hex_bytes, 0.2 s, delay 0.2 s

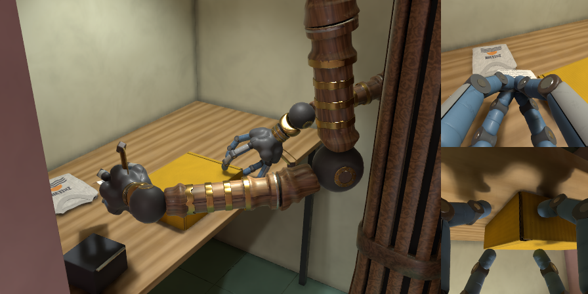R 47 765 1425, -70 71 11, -61 -51 -61, 94, tips 0 -57 179, 56 0 179, 0 57 179, -56 0 179. L -289 640 1130, -46 28 85, 53 -68 51, 2, tips 0 10 179, 11 0 179, 0 -11 179, -10 0 179. Base. Camera 829, 0 43 90, 100 1 0

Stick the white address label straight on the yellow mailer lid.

80080080080080080084A8008008008008008008008008008008008007EE806823800800800FFF8008008007F47FB808800800800800800800800800800
